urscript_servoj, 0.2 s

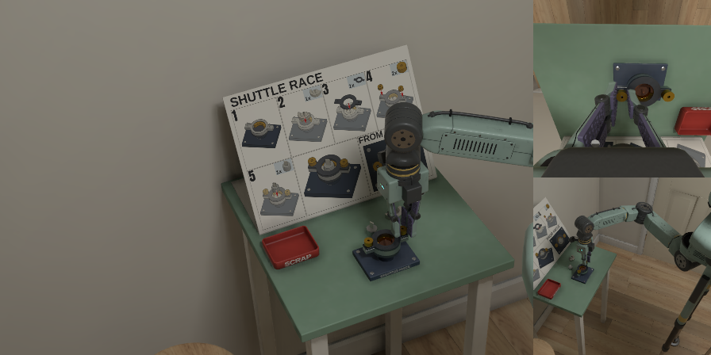R joints 20 93 -80 99 94 -100 -118, 676 252 78, 0 0 -100, -30 95 0, 15. Torso joints 618. Base. Camera -592 478 1304, 77 2 -64, -5 -99 -9
servoj([0.3504, 1.6217, -1.3918, 1.7247, 1.6475, -1.7368, -2.0619])
rq_move(222)
set_torso([0.618])
set_base([0.000, 0.000, 0.0000])

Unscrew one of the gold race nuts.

servoj([0.3483, 1.6052, -1.3837, 1.7253, 1.6337, -1.7471, -2.5237])
rq_move(239)
set_torso([0.619])
set_base([0.000, 0.000, -0.0002])
